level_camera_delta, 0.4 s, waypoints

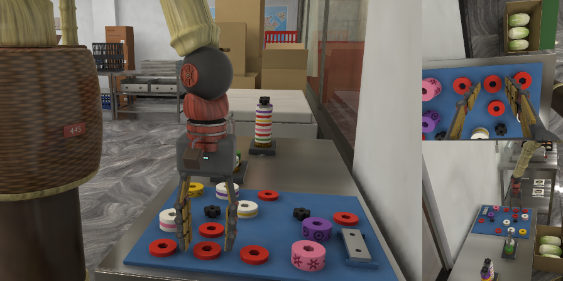R -7 321 592, 0 100 0, -98 0 19, 62. Base. Camera 361, 0 25 97, 100 0 0

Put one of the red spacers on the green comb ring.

R500509500500500500500 B500500500
